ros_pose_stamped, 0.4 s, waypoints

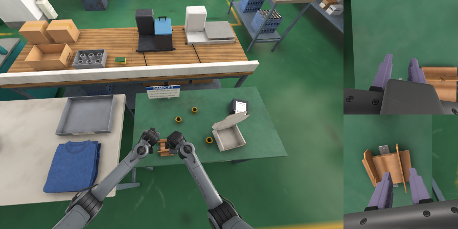R 404 2 902, -1 10 -100, -100 -7 0, 32. L 508 133 906, 44 11 -89, -12 -98 -18, 32. Base. Head 0 63. Camera 223 0 1745, 45 0 -89, 0 -100 0
right_pose: {position: {x: 0.4042, y: 0.0025, z: 0.9018}, orientation: {x: -0.731, y: 0.681, z: 0.036, w: 0.032}}
right_gripper: {position: 0.0316}
left_pose: {position: {x: 0.5083, y: 0.1335, z: 0.9059}, orientation: {x: -0.970, y: 0.076, z: -0.220, w: 0.073}}
left_gripper: {position: 0.0316}
base: {forward: 0.0000, left: 0.0000, turn_left: 0.000}
head: {pan: 0.000, tilt: 1.099}

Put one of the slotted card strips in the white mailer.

right_pose: {position: {x: 0.4028, y: 0.0070, z: 0.8445}, orientation: {x: -0.731, y: 0.680, z: 0.035, w: 0.032}}
base: {forward: 0.0000, left: -0.0003, turn_left: 0.000}
head: {pan: -0.001, tilt: 1.099}
